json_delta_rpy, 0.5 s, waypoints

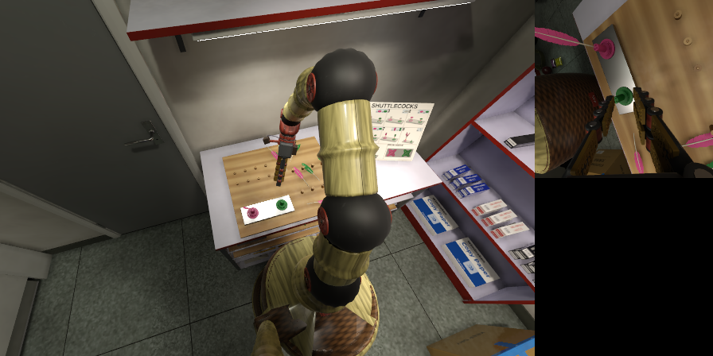R 449 -45 144, -41 31 -86, 78 -36 -51, 32. Camera 42 166 902, 49 -19 -85, -35 -94 0

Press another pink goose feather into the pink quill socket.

{"arm": {"position": {"x": 45.2, "y": -98.6, "z": -46.7}, "rotation": {"roll": -22.4, "pitch": -18.6, "yaw": -33.9}}}
